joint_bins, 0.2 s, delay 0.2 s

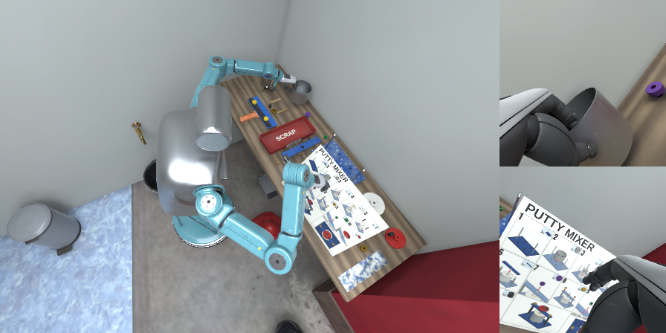R joints 103 48 -48 119 76 -113 60, 477 -221 275, 0 0 -100, 100 0 0, 96, tips 15 -12 123, 21 106 124, 4 106 125. L joints 81 76 -72 87 68 -32 20, 633 486 82, 35 -1 -94, -94 0 -35, 0, tips 16 -41 123, 21 -53 125, 3 -53 125. Torso joints 225. Base. Camera 131 -514 1107, 14 44 -88, 98 -16 8

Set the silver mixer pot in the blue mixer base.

128 128 128 128 128 128 128 255 128 128 128 128 128 128 128 128 128 136 115 133 135 119 111 136 2 128 128 128 128 128 128 128 128 128 128 128 128 128
